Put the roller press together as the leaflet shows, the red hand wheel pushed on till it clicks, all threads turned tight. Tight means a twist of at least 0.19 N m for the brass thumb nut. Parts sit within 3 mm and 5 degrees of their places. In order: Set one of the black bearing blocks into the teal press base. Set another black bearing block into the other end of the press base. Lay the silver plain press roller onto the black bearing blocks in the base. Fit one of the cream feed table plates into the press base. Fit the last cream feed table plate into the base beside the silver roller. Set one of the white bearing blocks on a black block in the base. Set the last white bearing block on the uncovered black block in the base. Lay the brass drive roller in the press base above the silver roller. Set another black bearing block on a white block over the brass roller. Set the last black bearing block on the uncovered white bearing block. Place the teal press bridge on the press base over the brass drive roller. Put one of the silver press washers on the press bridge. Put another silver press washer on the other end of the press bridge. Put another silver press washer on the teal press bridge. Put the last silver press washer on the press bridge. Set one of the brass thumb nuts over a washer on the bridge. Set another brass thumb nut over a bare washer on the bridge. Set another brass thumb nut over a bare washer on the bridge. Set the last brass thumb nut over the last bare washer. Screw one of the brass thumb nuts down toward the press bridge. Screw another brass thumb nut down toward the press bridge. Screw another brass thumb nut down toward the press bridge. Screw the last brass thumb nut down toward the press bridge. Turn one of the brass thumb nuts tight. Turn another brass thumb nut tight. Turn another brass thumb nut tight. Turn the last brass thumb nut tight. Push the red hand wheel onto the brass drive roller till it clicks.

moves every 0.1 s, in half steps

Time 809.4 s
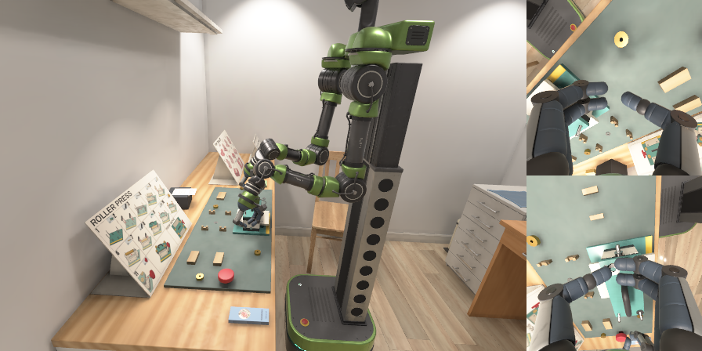C522 R494633522499600500599501486004t500488629i512509631m488509631e575598574 L489639461500600501427500432016t500518629i512484630m488484631e587599475

R555502462
hold
hold
hold
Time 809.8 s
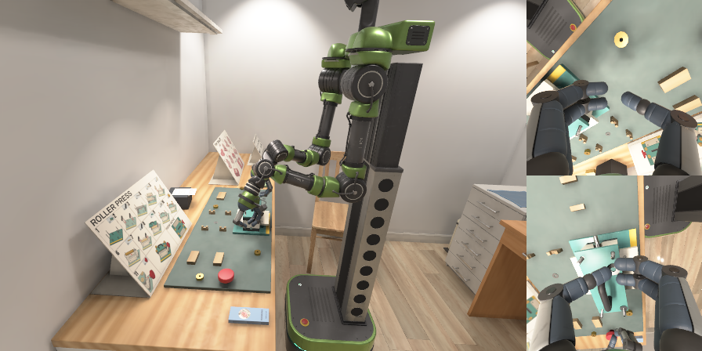C522 R500633517500600501599501487004t500488629i512509631m488509631e577598574 L489639461500600501427500432016t500518629i512484630m488484631e587599475

hold
hold
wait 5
R502506512
R505512520500502502500
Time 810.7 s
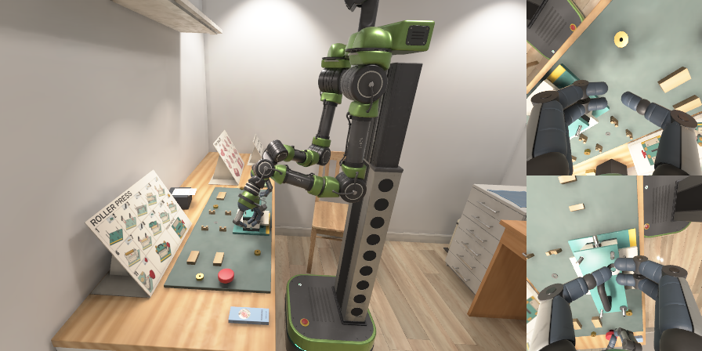C522 R500634517500600500599500487004t500488629i512509631m488509631e577598574 L489639461500600501427500431016t500518629i512484630m488484631e587599475

R505514520
R502512512
R502510506
R502510502
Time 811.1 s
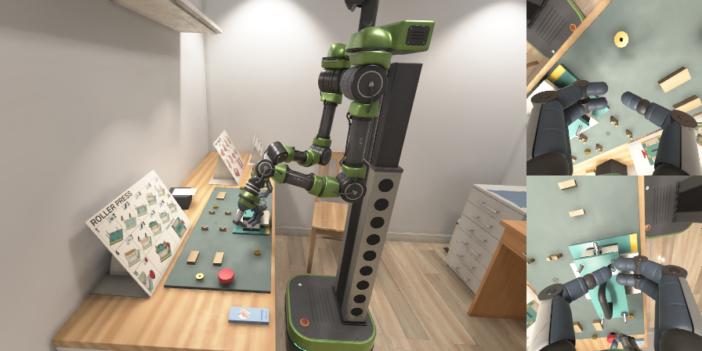C522 R500636520499600500599501486004t500488629i512509631m488509631e579598575 L489639461500600501427500431016t500518629i512484630m488484631e587599475

R502510502
R502510500
hold
hold
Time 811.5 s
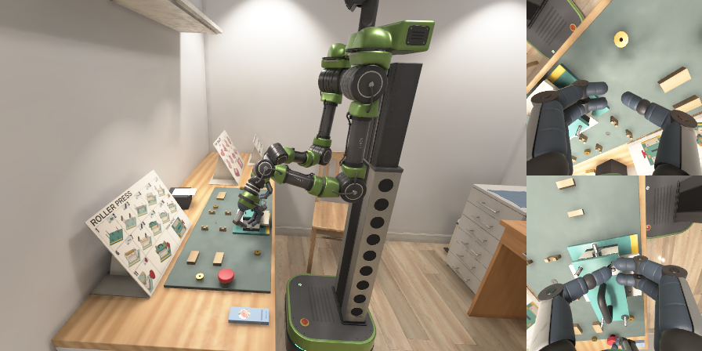C522 R500637520499600501599501486004t500488629i512509631m488509631e579598576 L489639461500600501427500431016t500518629i512484630m488484631e587599475

hold
hold
R502506502
R502514502
R502518502
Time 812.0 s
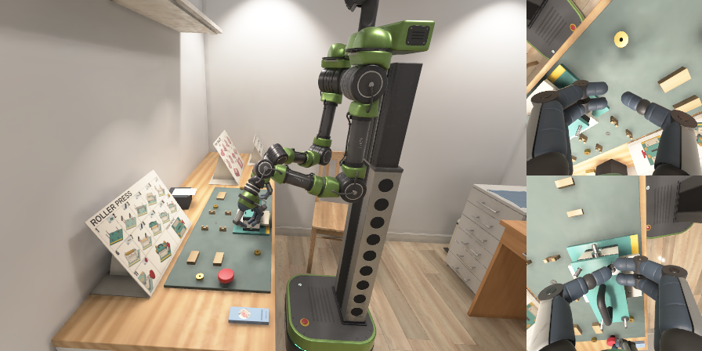C522 R500638520499600501599501486004t500488629i512509631m488509631e579598576 L489639461500600501427500431016t500518629i512484630m488484631e587599475

R502518502t500503498i500498499
Rt500501500i500499500m500499500
Rt500499500i500501500m500501500
Rt500498500i500503500m500503500
